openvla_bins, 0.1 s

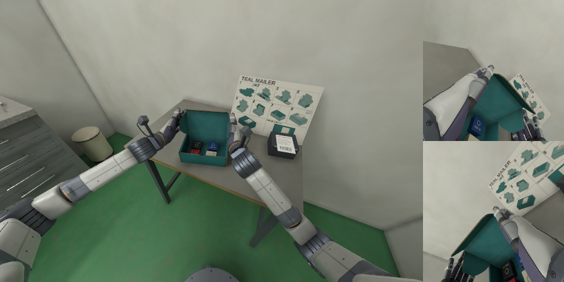R 18 -64 588, -79 -38 48, 61 -48 63, 30, tips 55 104 75, 27 143 97, 4 153 102, -18 145 97, -40 120 87. L -82 -75 601, 95 -17 27, 32 58 -75, 29, tips 56 -104 74, 27 -143 97, 5 -153 102, -17 -145 97, -40 -120 88. Base. Head 0 43. Camera 1342, 0 -73 -68

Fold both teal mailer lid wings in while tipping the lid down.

124 128 128 129 125 128 79 128 128 128 128 128 128 128 128 128 128 128 128 127 129 127 132 129 126 127 132 128 79 128 128 128 128 128 128 128 128 128 128 128 128 129 127 128 128 128 128 128 128
